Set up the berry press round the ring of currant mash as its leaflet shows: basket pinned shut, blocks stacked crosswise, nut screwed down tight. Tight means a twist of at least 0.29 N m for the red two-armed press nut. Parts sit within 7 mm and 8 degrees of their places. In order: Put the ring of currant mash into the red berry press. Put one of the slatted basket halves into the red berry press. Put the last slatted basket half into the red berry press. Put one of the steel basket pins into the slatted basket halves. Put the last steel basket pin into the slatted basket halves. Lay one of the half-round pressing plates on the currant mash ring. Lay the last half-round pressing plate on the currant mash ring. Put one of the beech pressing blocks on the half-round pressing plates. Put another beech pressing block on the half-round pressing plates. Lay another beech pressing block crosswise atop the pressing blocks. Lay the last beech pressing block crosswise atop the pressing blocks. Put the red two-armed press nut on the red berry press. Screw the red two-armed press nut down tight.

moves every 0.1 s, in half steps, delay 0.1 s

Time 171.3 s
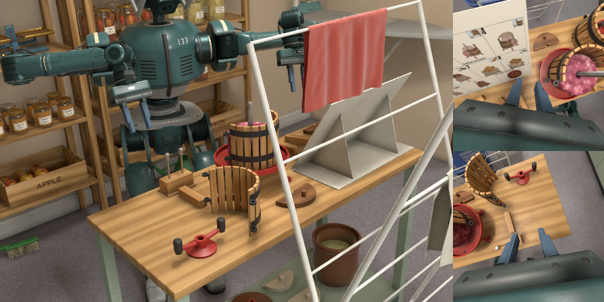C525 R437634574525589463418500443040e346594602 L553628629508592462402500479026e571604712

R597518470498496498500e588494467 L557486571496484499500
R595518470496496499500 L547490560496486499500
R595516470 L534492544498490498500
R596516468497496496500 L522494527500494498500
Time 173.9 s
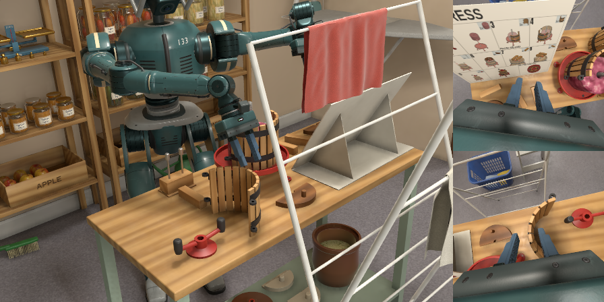C525 R510652551532587462424500436040e422604600 L567625645514591461406500465026e564608733

R500552502
R500544500
R500532500
R500522500
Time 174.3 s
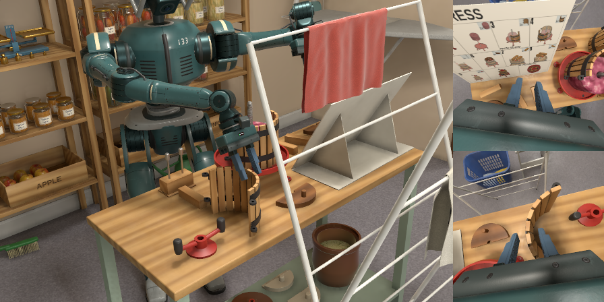C525 R510663551532587462423500436040e423610600 L567625645514591461406500465026e564608734

R500512500
hold
hold
R500500500500500500460
hold
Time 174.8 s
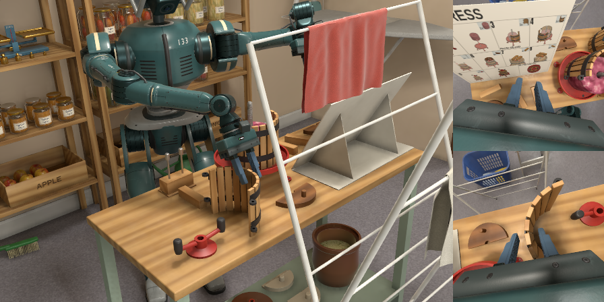C525 R510665551532587462423500436040e423611600 L567625645514591461406500465026e564608733

hold
hold
hold
hold
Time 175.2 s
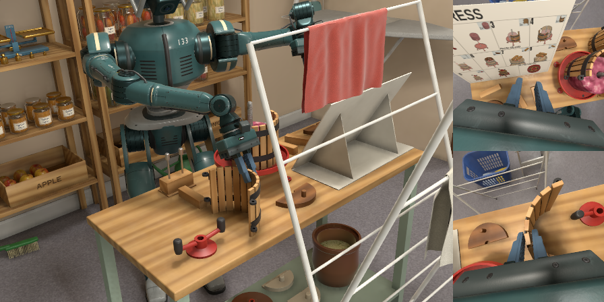C525 R510665551532587462423500436011e423611600 L567625645514591461406500465026e564608733

R500500500
hold
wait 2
R500492500
R500484500
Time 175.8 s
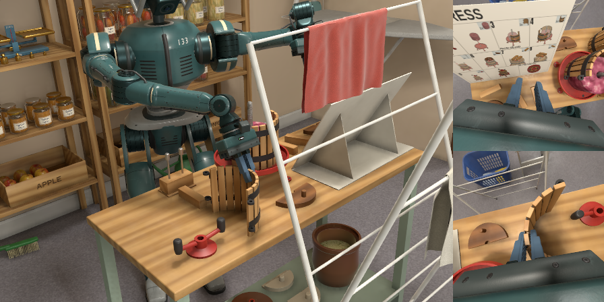C525 R510665551532587462423500436010e423611600 L567625645514591461406500465026e564608733

R500466500
R499452504500496500500
R496434515498490500500
R495422525498484500500
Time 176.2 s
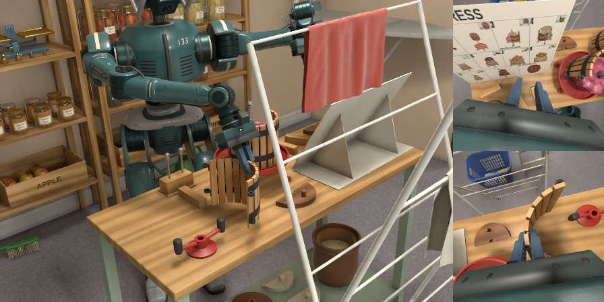C525 R510657552533587463425500434010e422608600 L567625645514591461406500465026e564608733

R493414537500476500500
R490410546500470500500
R491406552500468500500
R490404556500466500500
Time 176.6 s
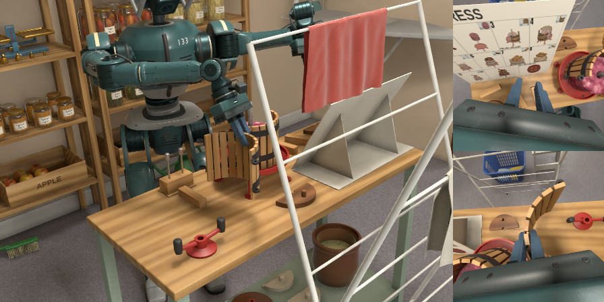C525 R508638561539587469438500421010e415599597 L567625645514591461406500465026e564608733

R490404556500464500500
R490404556500464500500
R490404556500464500500
R488404558500464500500
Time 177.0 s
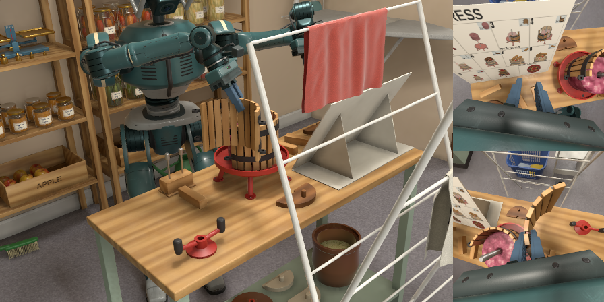C525 R506618573546587481461500408010e409590596 L567625645514591461406500465026e564608733

R488408558500464500500
R486412561500464498500
R486426569500464498500
R483444579500464500500
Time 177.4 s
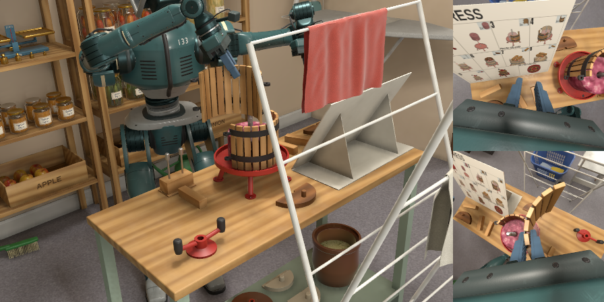C525 R503599586550587494488500401010e407582598 L567625645514591461406500465026e564608733

R481466592500464500500
R480482600500464500500
R478494604500464500500
R478502602500464500500
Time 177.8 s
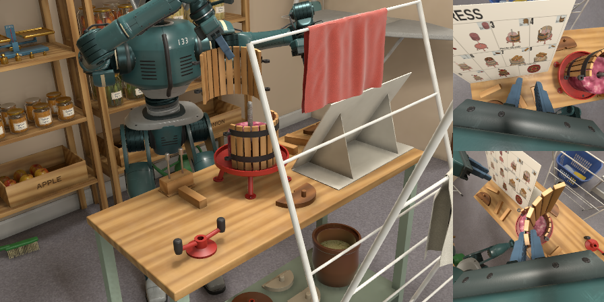C525 R499592607549587508515500401010e405580598 L567625645514591461406500465026e564608733

R480520590500464500500
R484538571500464500500
R489562548500466500500
R494582529500466500500
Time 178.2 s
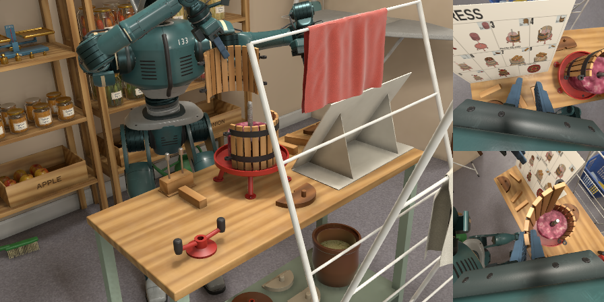C525 R495599625545587520541500409010e405584597 L567625645514591461406500465026e564608733

R498596514502468500500
R499600506500472500500
R498598502500482500500
R498592502500488500500
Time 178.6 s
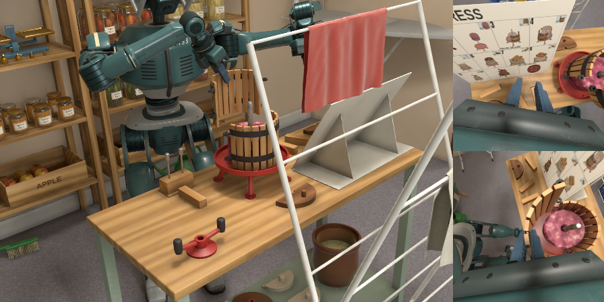C525 R494620628540587530561500420010e405598593 L567625645514591461406500465026e564608733

R498580502
R498566500
R498546500
R500528500
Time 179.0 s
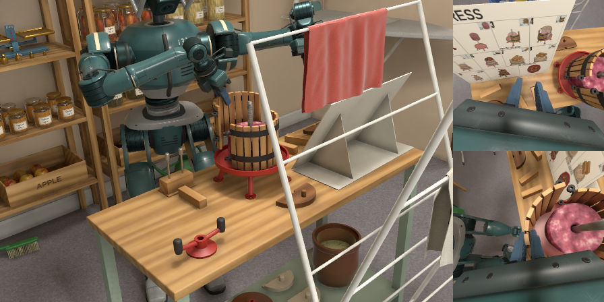C525 R494637628538587532563500423010e403609592 L567625645514591461406500465026e564608733

R500512500
hold
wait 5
R500498498
R502500498
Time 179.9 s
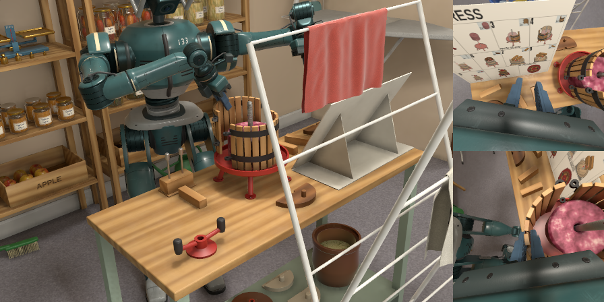C525 R494640628538587532563500423010e403611592 L567625645514591461406500465026e564608733

R503502495498498498500
R505502495
R505502495
R505504493
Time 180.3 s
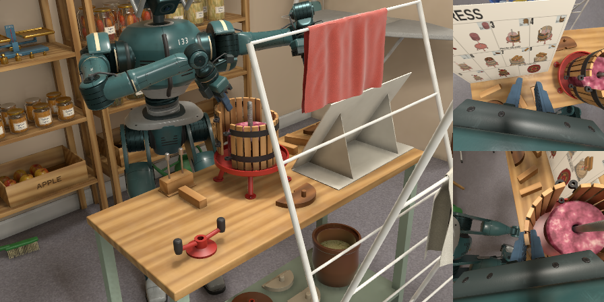C525 R495640627538587531564499423010e403611592 L567625645514591461406500465026e564608733

R505504493
R505504493500498498500
R505504495
R505504495
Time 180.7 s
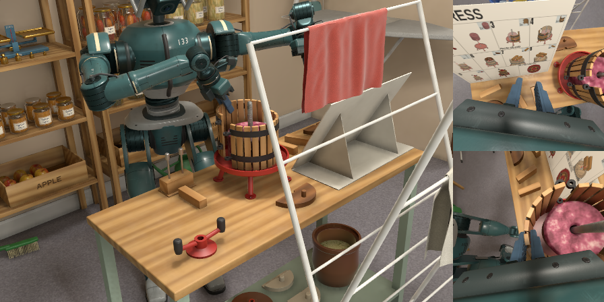C525 R496642626539587532565499424010e404612593 L567625645514591461406500465026e564608733

R503506495
R502506498
R500506500
R500506500
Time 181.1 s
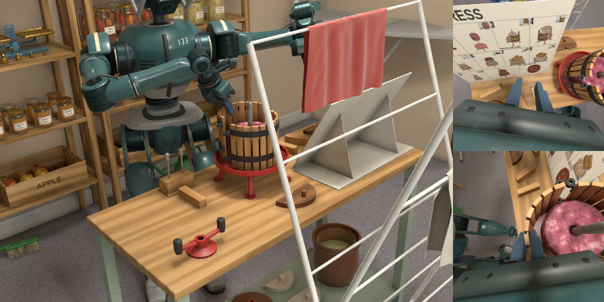C525 R497643625539587532565499424010e404613593 L567625645514591461406500465026e564608733

R498508498
R498508498
R500506500
R500506500
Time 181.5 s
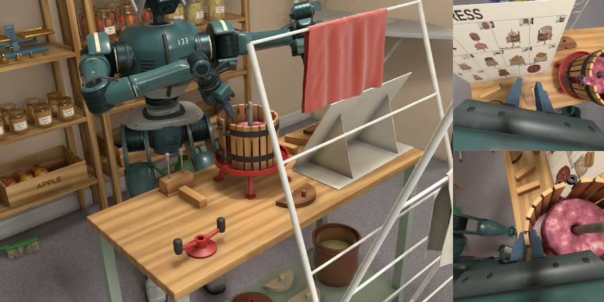C525 R497645625539586532565499424010e404614593 L567625645514591461406500465026e564608733

R500508500
R500508500
R500498500
hold
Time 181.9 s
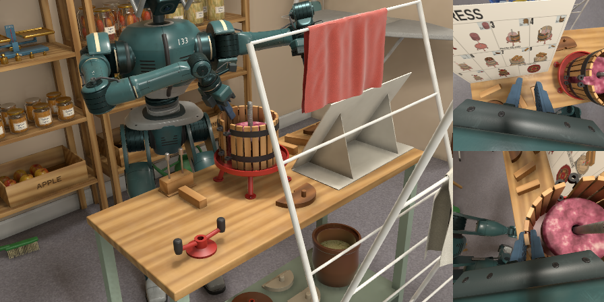C525 R497646625539587531565499424010e404614593 L567625646515591461406500465026e564608733

hold
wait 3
R502498498
R505498495
R509498491
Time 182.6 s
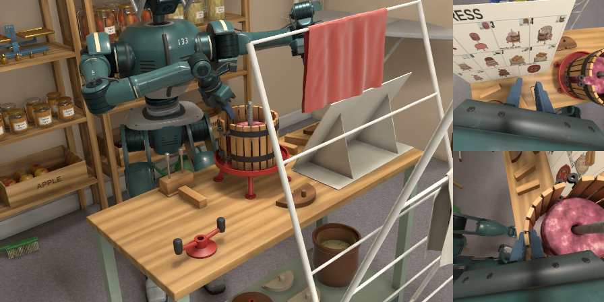C525 R497646625539587532565499424010e404614593 L567625645514591461406500465026e564608733

R510498486
R510498484
R510498486
R509498491
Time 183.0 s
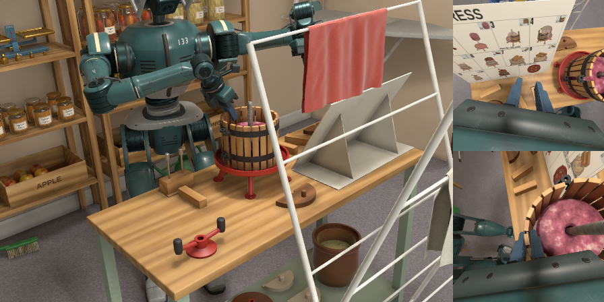C525 R499646622539587532565499424010e405614593 L567625645514591461406500465026e564608733

R505498493
R503498495
R502498498
hold
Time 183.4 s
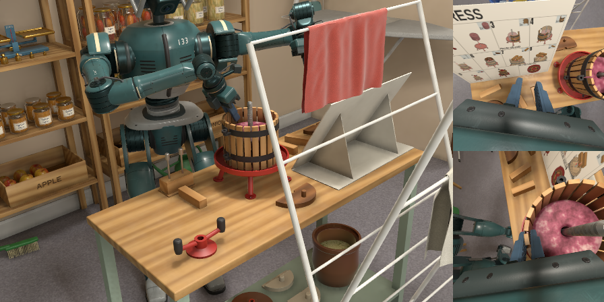C525 R501646621539587532565499424010e406614594 L567625645514591461406500465026e564608733

hold
R502498498
hold
R502498498498498498500
R502500500500498500516
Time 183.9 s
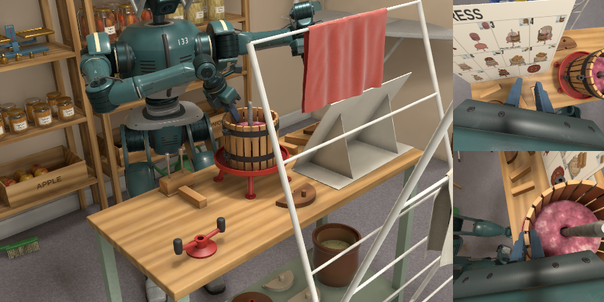C525 R501646620539587532565499424010e407614594 L567625645514591461406500465026e564608733

R502500500
hold
hold
hold
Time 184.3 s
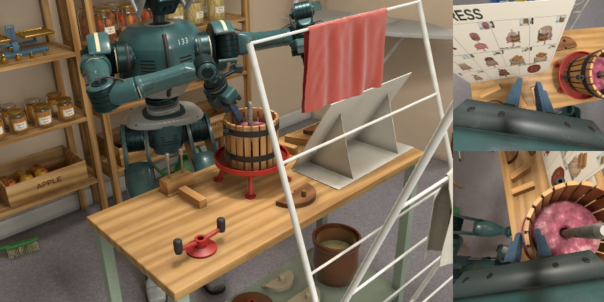C525 R501646620538587532565499424026e407614594 L567625645514591461406500465026e564608733

hold
R500492500 L489500495500502500514
R500482500 L474500490502504500500
R500468500 L454500478504508501500
R498458500 L439500470504510501500
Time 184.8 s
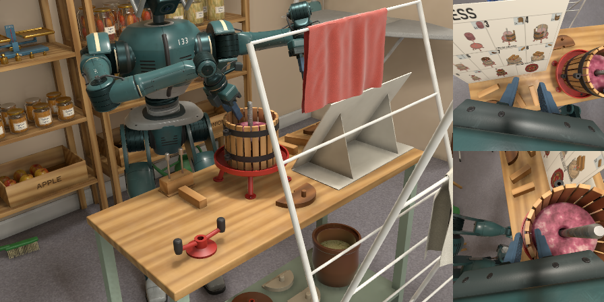C525 R501644620538587532565499424026e407613594 L563625644514591461405500467040e565608732

R490452497500504500500 L422502463504512501500
R477452493498510500500 L411502458507514503500
R460462488498518500500 L405500455507516503500
R443476484500524502500 L405500455506516501500
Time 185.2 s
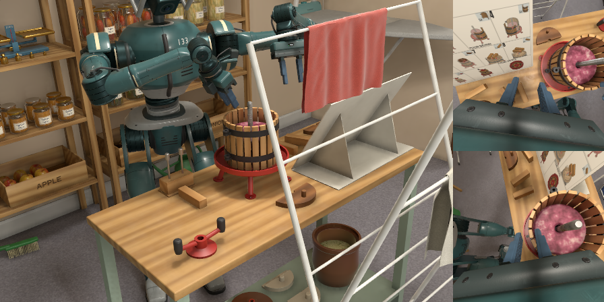C525 R498633619540587529561498421026e406608593 L546625635509593464403500477040e570605719

R428486480500530502500 L405502457506516501500
R420492477500536502500 L407502457507514503500e503476395
R418494475500538502500 L407500457507514503500
R416496476500536502500 L407498457504516501500
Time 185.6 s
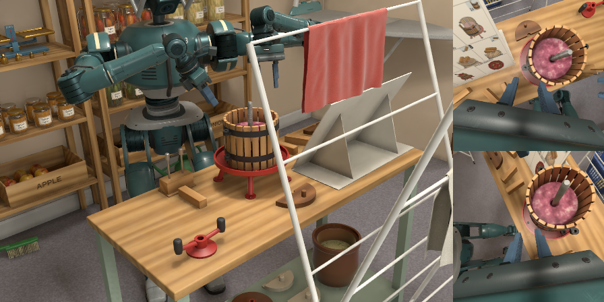C525 R482631615545587519540499408026e389605590 L525625626504595468401500488040e572601696

R416496476500536502500 L407500457504516501500
R416496476500536502500 L407502457506516501500
R414494476501536504500 L407508457506516501500
R414496476501536504500 L409514456506516501500e450482404
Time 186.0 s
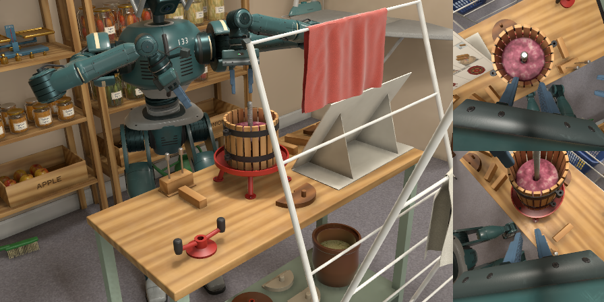C525 R463630610548588506513499401026e369604592 L505625616500596472400500500040e567596671

R414496478501536504500 L411520458506514501500
R414494476501536504500 L411528460506514501500
R414494476500536502500 L414536462506516499500
R414496476500536502500 L416540461504516499500
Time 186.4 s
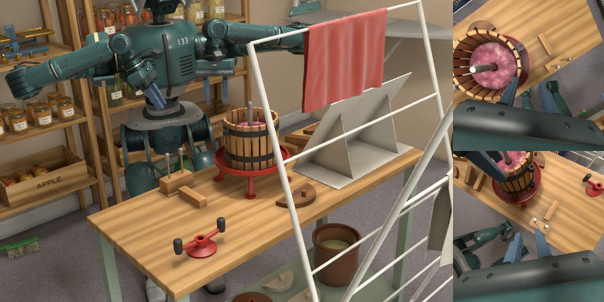C525 R444628605546589493485499401026e350603598 L485631607498597478401500511040e555594651

R414496478501536504500 L416542461504516499500
R414496478501536504500 L416542461506516501500
R412496476500536502500 L416540461506514501500
R412496476502536502500 L418540461506514499500
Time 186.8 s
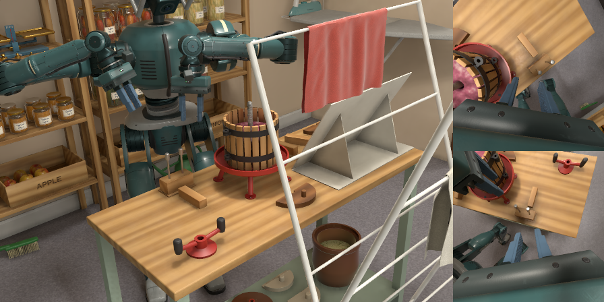C525 R425627600541589481458499409026e333603610 L466640599496598483403500523040e540597636

R412496476502538502500 L426536466504514499500
R412496478500538502500 L439532472504512499500
R412494478501536504500 L456522478502508500500
R410494478503536504500 L472514486500506500500
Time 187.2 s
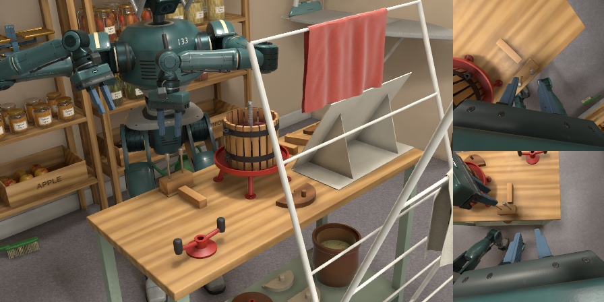C525 R405626595533590471435500424026e320604625 L451647592496599487405500532040e524600627

R412496478502536502500 L487506494
R412496478500536502500
R421496481500532502500
R433496483502528502500
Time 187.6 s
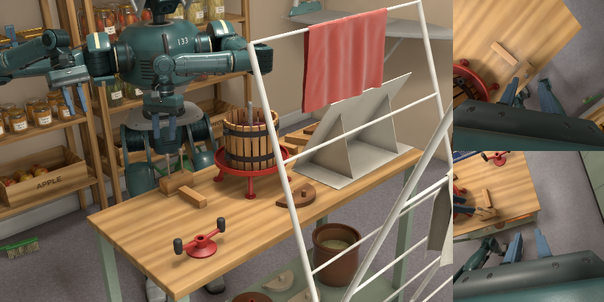C525 R386625590523590464417500445026e312604641 L449649591496599487406500534040e520601625

R452498489502520502500
R471498494500512500500
R488498498500506500500 L500500500
R496500499
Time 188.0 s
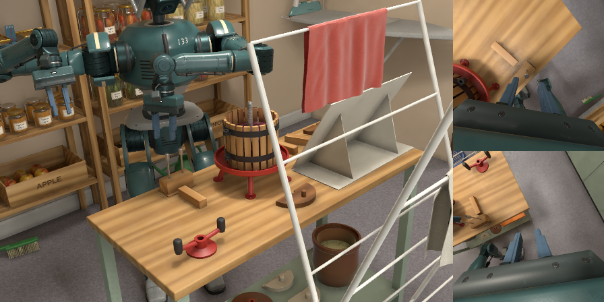C525 R377625588519591462410500456026e310604648 L449649591495599487406500534040e520601625

hold
hold
L500506498
L501516496
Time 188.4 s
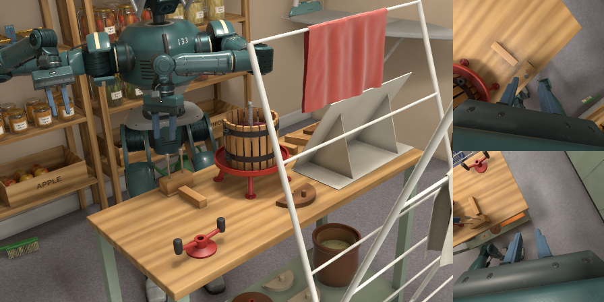C525 R376625588518591462410500456026e310604648 L449649591495599487406500534040e520601625

L501528496
L501536496
L502542498
L502544498500498500500
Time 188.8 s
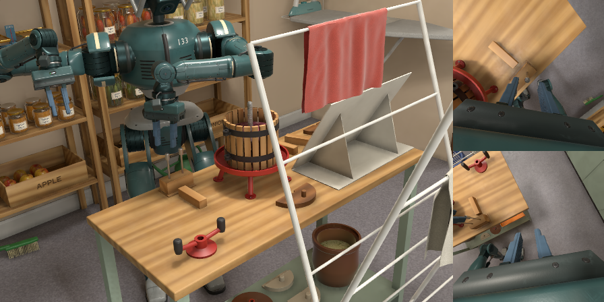C525 R376625588518591462410500456026e310604648 L449655590495599487406500534040e520604625

L500538498
L498530500
L500518500
L500510500
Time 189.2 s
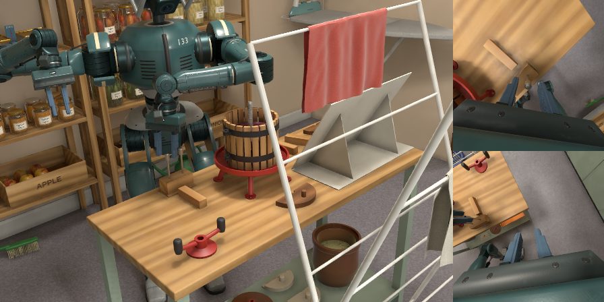C525 R376625588518591462410500456026e310604648 L449663589496599487406500533040e520608625

hold
hold
L500500500500500500460
hold
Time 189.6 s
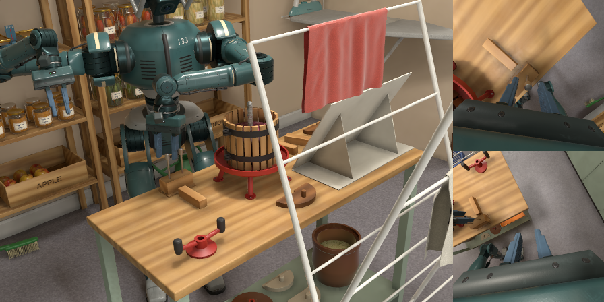C525 R376625588518591462410500456026e310604648 L449664589496599487406500533040e520609625

hold
hold
hold
hold
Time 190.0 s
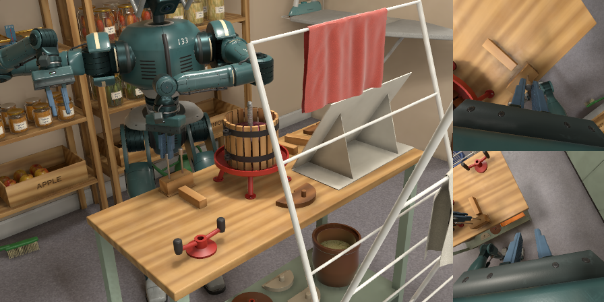C525 R376625588518591462410500456026e310604648 L449664589496599487406500533013e520609625

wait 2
L500492500
L500482500
L500468500
L500456500
